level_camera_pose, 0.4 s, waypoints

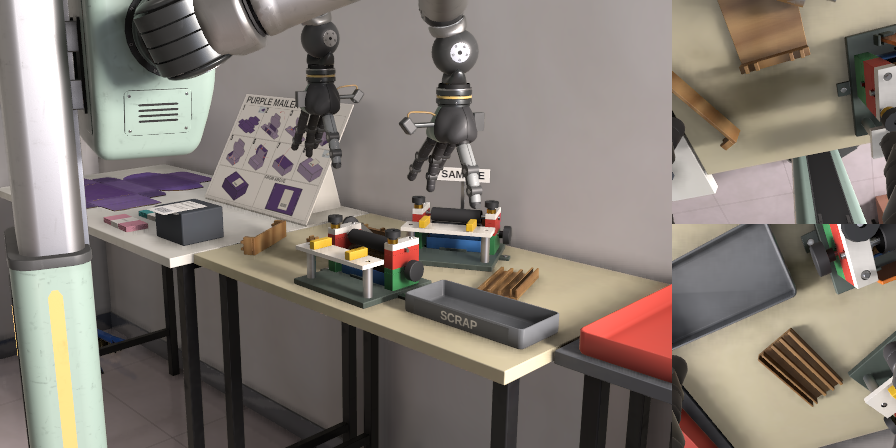R 195 286 1342, 0 100 0, -39 0 92, 126, tips 0 -75 145, 23 102 129, 0 73 147, -23 102 129. L -32 267 1621, 0 100 0, 40 0 -92, 126, tips 0 75 145, 23 -98 133, 0 -73 147, -23 -98 133. Base. Camera 485, 0 25 97, 100 1 0
R549572586500600500461500592126t500500500i500500500m500500500r500500500 L492567655500600500540500408126t500500500i500500500m500500500r500500500 B500500500

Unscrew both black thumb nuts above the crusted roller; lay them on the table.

R546573586500600500469500595101t500515500m500484500 L493568651500600500538500408102t500485500i500495495m500516500r500495495
